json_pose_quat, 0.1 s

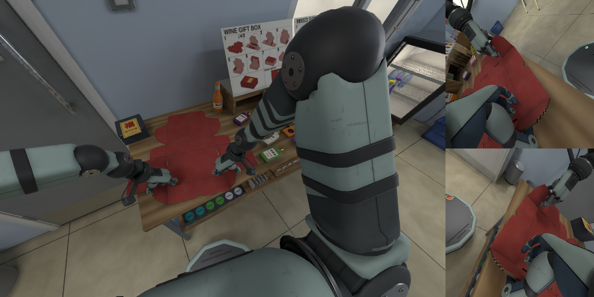R 392 -121 842, -6 -24 -97, 25 93 -25, 28, tips 13 11 90, 13 67 91, 5 37 62, -9 34 55. L 401 130 842, -4 24 -97, -21 95 24, 28, tips 13 -11 91, 13 -68 91, 5 -37 63, -8 -33 55. Base. Camera 126 -21 1369, 59 -17 -79, -28 -96 0
{"right": {"position": [0.392, -0.121, 0.842], "rotation": [0.014, -0.131, -0.983, 0.125], "gripper": 0.028, "thumb": [0.013, 0.011, 0.090], "index": [0.013, 0.067, 0.091], "middle": [0.005, 0.037, 0.062], "ring": [-0.009, 0.034, 0.055]}, "left": {"position": [0.401, 0.130, 0.842], "rotation": [0.008, 0.108, -0.987, -0.122], "gripper": 0.028, "thumb": [0.013, -0.011, 0.091], "index": [0.013, -0.068, 0.091], "middle": [0.005, -0.037, 0.063], "ring": [-0.008, -0.033, 0.055]}, "base": [0.000, 0.000, 0.000]}

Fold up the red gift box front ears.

{"right": {"position": [0.395, -0.097, 0.849], "rotation": [0.003, -0.154, -0.987, 0.040]}, "left": {"position": [0.403, 0.107, 0.849], "rotation": [-0.001, 0.127, -0.991, -0.037], "thumb": [0.013, -0.012, 0.091], "index": [0.013, -0.067, 0.091]}}
